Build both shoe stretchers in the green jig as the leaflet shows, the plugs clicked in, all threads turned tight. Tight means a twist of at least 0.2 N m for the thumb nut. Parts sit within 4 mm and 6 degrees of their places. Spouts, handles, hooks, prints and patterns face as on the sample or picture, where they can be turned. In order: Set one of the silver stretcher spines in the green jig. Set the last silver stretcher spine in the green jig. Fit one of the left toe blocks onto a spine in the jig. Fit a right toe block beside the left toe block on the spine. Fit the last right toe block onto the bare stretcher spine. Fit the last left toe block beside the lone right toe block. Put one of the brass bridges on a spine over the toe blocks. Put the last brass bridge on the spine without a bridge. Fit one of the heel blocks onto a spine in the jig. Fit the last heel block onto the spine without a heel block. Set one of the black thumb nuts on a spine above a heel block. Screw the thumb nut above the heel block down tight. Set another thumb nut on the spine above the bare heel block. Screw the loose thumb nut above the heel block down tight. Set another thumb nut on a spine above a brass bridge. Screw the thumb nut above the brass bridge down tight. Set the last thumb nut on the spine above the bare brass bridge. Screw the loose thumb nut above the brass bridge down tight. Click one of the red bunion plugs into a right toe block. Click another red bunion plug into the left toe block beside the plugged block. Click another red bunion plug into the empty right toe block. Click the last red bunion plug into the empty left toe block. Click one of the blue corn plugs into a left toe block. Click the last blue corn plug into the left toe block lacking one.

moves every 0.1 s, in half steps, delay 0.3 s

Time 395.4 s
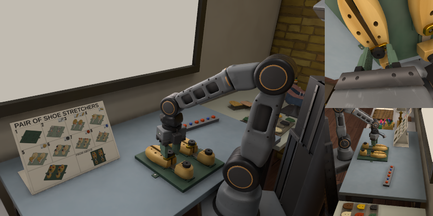C524 R515632454501600500583499556038e578540416

R500500500502382500500
R500500500500382500500
R500500500500380500500
R500500500502382500500
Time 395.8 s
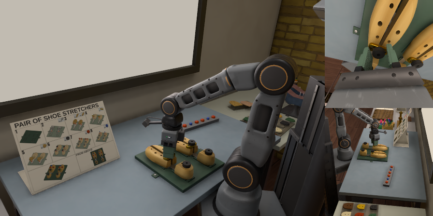C524 R515632454500600500511500599038e578540416

R500500500502380500500
R500500500500380500500
R500500500500382500500
R500500500500382500500
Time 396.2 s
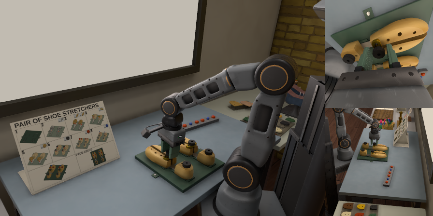C524 R515632454500600500433500574038e578540415

R500500500502382500500
R500500500502380500480
R500500500500380500500
R500500500500388500500
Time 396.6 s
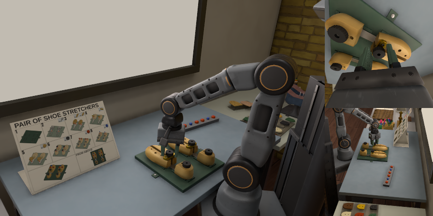C524 R515632454500600500400500499038e578540416

R500500500500428500500
hold
hold
hold
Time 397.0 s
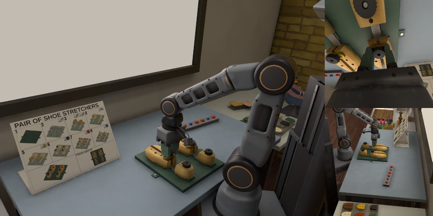C524 R515632454500600500431500427029e578540416

R500500500500500500500
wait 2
R500500500500548500500
R500500500500594500500
R500500500500618500500
R500500500500620500500
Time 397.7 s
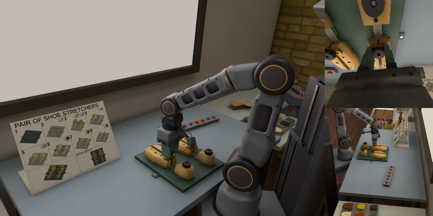C524 R515632454500600500435500424028e578540416

R500500500500620500500
R500500500500620500500
R500500500500618500500
R500500500498618500500
